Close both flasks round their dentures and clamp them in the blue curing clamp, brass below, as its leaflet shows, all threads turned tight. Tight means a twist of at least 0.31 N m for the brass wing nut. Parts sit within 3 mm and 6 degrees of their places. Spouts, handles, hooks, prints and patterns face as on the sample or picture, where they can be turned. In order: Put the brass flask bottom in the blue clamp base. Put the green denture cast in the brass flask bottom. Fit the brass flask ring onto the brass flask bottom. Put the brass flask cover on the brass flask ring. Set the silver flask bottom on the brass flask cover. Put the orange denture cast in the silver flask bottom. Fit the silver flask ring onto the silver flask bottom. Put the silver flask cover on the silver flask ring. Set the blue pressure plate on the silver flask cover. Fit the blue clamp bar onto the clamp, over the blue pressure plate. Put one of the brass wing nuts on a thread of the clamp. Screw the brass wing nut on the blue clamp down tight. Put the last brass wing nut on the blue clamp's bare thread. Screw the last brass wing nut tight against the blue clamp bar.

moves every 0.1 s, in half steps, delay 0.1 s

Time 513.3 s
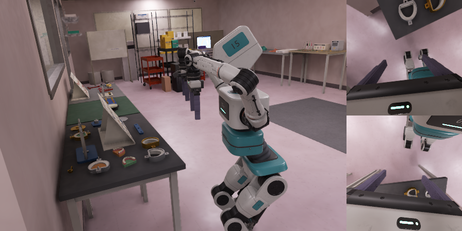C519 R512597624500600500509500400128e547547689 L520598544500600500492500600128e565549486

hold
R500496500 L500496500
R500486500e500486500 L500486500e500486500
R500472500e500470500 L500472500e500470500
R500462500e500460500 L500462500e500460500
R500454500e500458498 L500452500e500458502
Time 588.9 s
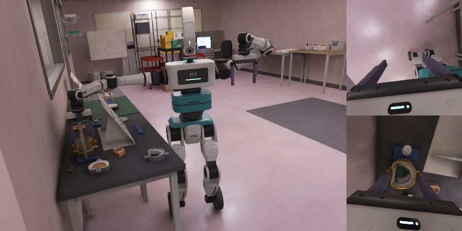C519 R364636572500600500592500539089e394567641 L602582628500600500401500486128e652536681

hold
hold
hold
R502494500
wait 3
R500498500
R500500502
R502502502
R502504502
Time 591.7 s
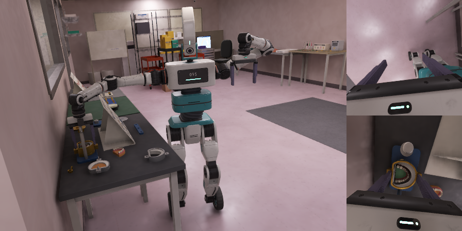C519 R364643573500600500592500539089e394569641 L602582628500600500401500486128e652536681

R500500500500500500510
hold
hold
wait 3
R500494500
R502478500
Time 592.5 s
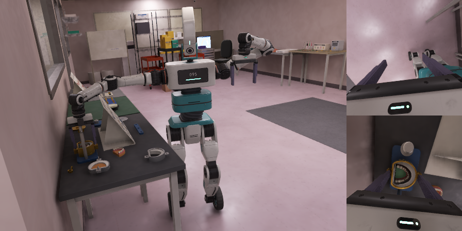C519 R364643573500600500592500539099e394569641 L602582628500600500401500486128e652536681

R502462502500490500500
R504454504500468500500
R504454506500452500500
R504458508500446500500
R504462508500446500500
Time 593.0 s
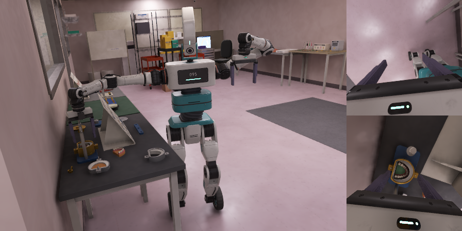C519 R365633573500600500582500558099e393567643 L602582628500600500401500486128e652536681

R504464508500446500500
R504468508500446500492
R504470508500446500500
R504470508500446500486
R504470506500444500500
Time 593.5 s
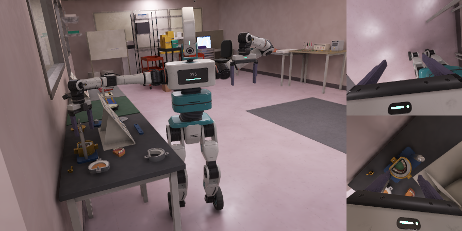C519 R366623576500600500541500591099e392566645 L602582628500600500401500486128e652536681

R504472506500444500491
R504472506500446500500
R504470508500446500494
R504472508502446500500
R504472506500446500493
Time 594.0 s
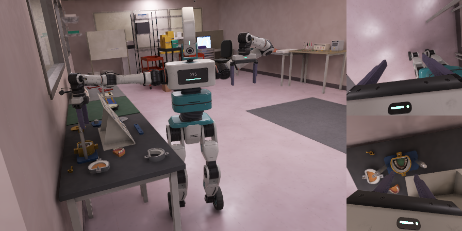C519 R367615578500600500489501599071e392565647 L602582628500600500401500486128e652536681

R504470506500446500500
R504470508500444500493
R504470508500444500500e500488502
R504468510500446500493e500486504
R506466510500446500500
